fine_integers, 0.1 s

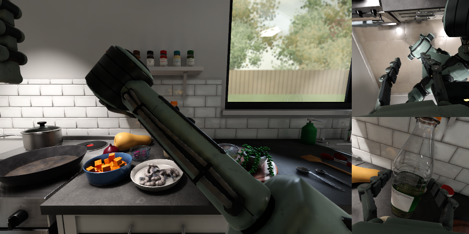R 674 -591 140, 83 -52 -17, -53 -85 0, 100. L 387 -15 326, 0 0 -100, -59 -81 0, 58. Camera 133 -65 291, 70 -70 -13, -71 -71 0
67415,-59102,13968,20796,-5968,17501,10045,38654,-1491,32570,29834,-9703,1,5811

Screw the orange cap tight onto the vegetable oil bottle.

67342,-59182,13870,20811,-5983,17488,11600,38659,-1486,32572,29834,-9703,-28,5811
